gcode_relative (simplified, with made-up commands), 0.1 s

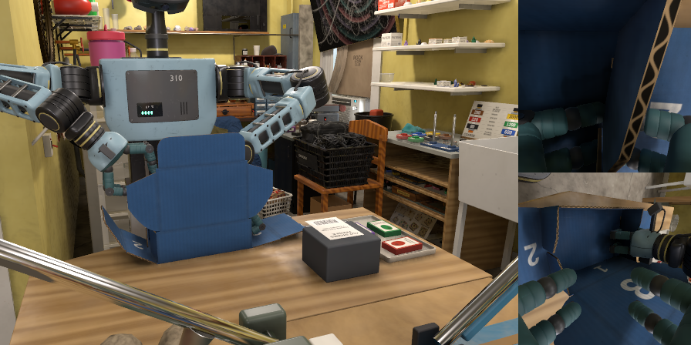R 438 -98 1042, 4 69 -72, -5 72 69, 46, tips 19 -32 117, 19 31 119, -19 31 119, -19 -31 119. L 439 108 871, 1 1 -100, -3 100 1, 0, tips 18 7 105, 19 -5 105, -19 -5 105, -19 7 105. Base. Camera 1385 -194 1290, -91 34 -24, 35 94 -1

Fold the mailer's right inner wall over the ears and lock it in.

T1 G91 G1 X-0.2 Y-1.0 Z-0.4 A0.0 B0.0 C0.0 S53.8
